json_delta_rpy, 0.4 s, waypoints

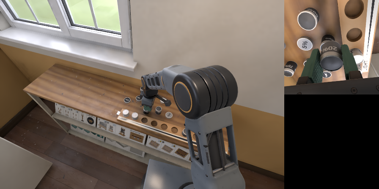R 445 259 97, 1 0 -100, -100 10 -1, 35. Base. Camera 14 186 718, 62 16 -77, 25 -97 0

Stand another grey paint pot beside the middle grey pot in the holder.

{"arm": {"position": {"x": -66.3, "y": -155.1, "z": -4.1}, "rotation": {"roll": -0.3, "pitch": 0.2, "yaw": 0.0}, "grip": 0.26}}
